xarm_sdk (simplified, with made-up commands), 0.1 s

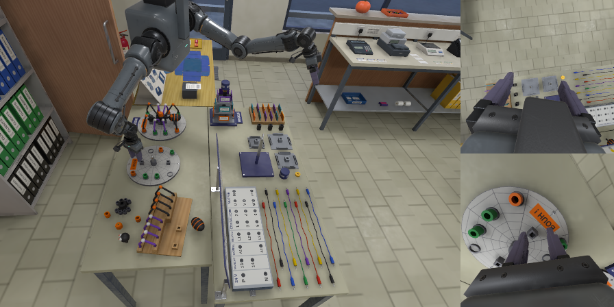R -68 -354 75, 0 0 -100, -97 25 0, 39. L 775 92 521, 50 7 -87, 4 -100 -5, 94. Base. Camera 581 -1140 1133, -11 68 -73, 97 24 8
right.set_servo_cartesian([-67.5, -353.7, 74.8, 180.0, -0.1, -104.3])
right.set_gripper_position(349)
left.set_servo_cartesian([775.2, 92.1, 520.8, -176.4, -29.9, 0.3])
left.set_gripper_position(850)
base.move(0.0, 0.0, 0.0)

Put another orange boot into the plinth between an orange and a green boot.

right.set_servo_cartesian([-40.7, -405.5, 78.8, 180.0, -0.1, -100.3])
